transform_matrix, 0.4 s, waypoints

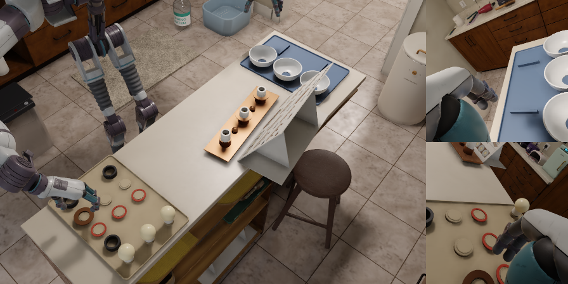R 742 -491 92, -1 0 -100, 56 83 0, 76, tips 21 10 153, 34 106 155, 9 106 155. L 382 612 194, 0 0 -100, -70 -71 0, 119, tips 22 14 152, 34 -130 153, 9 -130 155. Camera 1557 -551 1267, -50 38 -78, 60 80 0
right matrix: -0.829 0.560 -0.008 0.742 0.560 0.829 0.004 -0.491 0.009 -0.001 -1.000 0.092; gripper: 0.076; thumb: 0.021 0.010 0.153; index: 0.034 0.106 0.155; middle: 0.009 0.106 0.155
left matrix: 0.710 -0.704 0.005 0.382 -0.704 -0.710 -0.003 0.612 0.006 -0.001 -1.000 0.194; gripper: 0.119; thumb: 0.022 0.014 0.152; index: 0.034 -0.130 0.153; middle: 0.009 -0.130 0.155

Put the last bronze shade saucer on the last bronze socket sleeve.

right matrix: -0.828 0.560 -0.008 0.740 0.560 0.828 0.004 -0.492 0.009 -0.001 -1.000 0.029; thumb: 0.021 0.009 0.153; middle: 0.009 0.105 0.155
left index: 0.033 -0.130 0.153
